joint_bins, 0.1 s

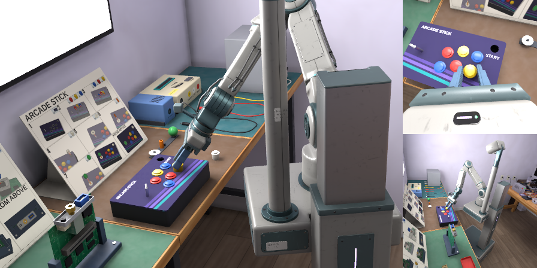R joints 0 48 70 141 -127 28 -95, 233 407 84, 4 61 -79, 100 -5 0, 32. Torso joints 495. Base. Camera -1238 284 867, 90 3 -43, -1 -100 -9

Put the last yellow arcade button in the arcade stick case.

128 130 127 128 126 130 129 60 128 128 128 128
